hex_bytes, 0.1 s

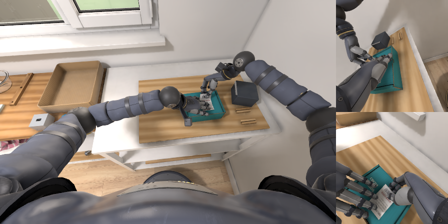R 197 532 418, -13 90 -42, -50 31 81, 0, tips 15 42 124, 24 59 125, 6 52 125, -10 41 60, -22 40 55. L 106 552 305, 0 100 0, -90 0 -44, 30, tips 56 -104 75, 27 -144 97, 5 -153 102, -17 -142 102, -40 -122 86. Base. Camera 638, 0 86 51, 100 0 0

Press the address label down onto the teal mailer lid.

800800800800800800FFD8008008008008008008008008008008008008008008008077E08518077E87E5B09800800800800800800800800800800800800800800800800800800
